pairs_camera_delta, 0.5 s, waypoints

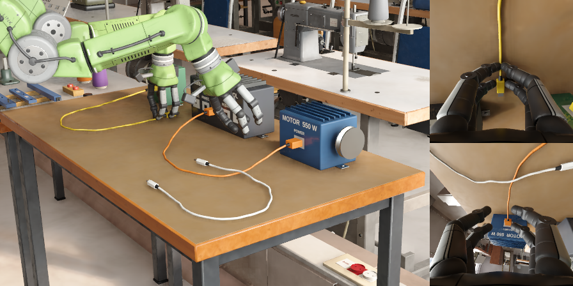R 65 -43 1550, 51 79 35, -45 -11 89, 34, tips 18 -25 146, 18 25 146, -18 26 147, -18 -25 147. L -150 -86 2047, -4 91 42, -55 -37 75, 0, tips 19 5 148, 18 -8 148, -18 -16 146, -18 15 147. Base. Camera 573, -3 -95 -31

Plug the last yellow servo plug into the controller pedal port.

R: position x=+0 y=+0 z=+0 grip=-1 thumb thumb_x=+0 thumb_y=+0 thumb_z=+0 index index_x=+0 index_y=+0 index_z=+0 middle middle_x=+0 middle_y=+1 middle_z=-1 ring ring_x=+0 ring_y=+0 ring_z=+1 | L: position x=+0 y=+1 z=+0 rotation rx=+0.2 ry=+0.6 rz=-0.2 thumb thumb_x=+0 thumb_y=-30 thumb_z=-19 index index_x=+0 index_y=+39 index_z=-28 middle middle_x=+0 middle_y=+38 middle_z=-22 ring ring_x=+0 ring_y=-37 ring_z=-22 | base forward=+0 left=+0 turn_left=+0.0
